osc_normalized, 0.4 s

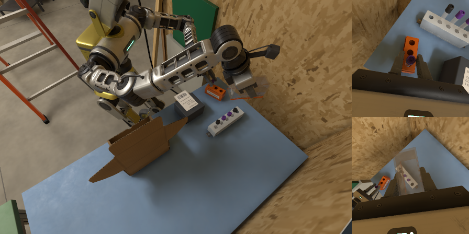R 647 -189 1233, 53 23 -82, 40 -92 0, 44. L 528 72 945, 69 -24 -68, -34 -94 0, 29. Base. Camera 533 -597 1656, -16 48 -86, 95 30 -1

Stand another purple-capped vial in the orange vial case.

[0.000, 0.000, 0.000, 0.000, 0.000, 0.000, 0.39, -0.014, 0.007, 0.068, 0.000, 0.000, 0.000, 0.38, 0.000, 0.000, 0.000]
